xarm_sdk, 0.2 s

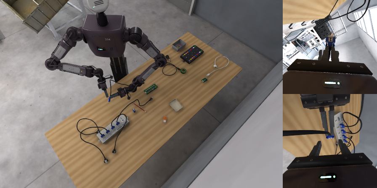R 351 -30 217, 54 22 -81, 73 36 58, 58. L 356 7 190, 46 -89 -2, 72 36 59, 8. Base. Camera 1025 340 1505, -47 -4 -88, -6 100 -2
right.set_servo_cartesian([351.1, -29.9, 217.5, 144.4, 1.7, 115.0])
right.set_gripper_position(448)
left.set_servo_cartesian([355.6, 7.4, 190.1, 92.2, 54.1, 29.3])
left.set_gripper_position(59)
base.move(0.0, 0.0, 0.0)

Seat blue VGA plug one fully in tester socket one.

right.set_servo_cartesian([352.4, -29.3, 215.3, 144.4, 1.4, 115.6])
left.set_servo_cartesian([355.2, 7.3, 190.0, 92.2, 54.2, 29.3])
left.set_gripper_position(0)
base.move(0.0, -0.1, 0.0)
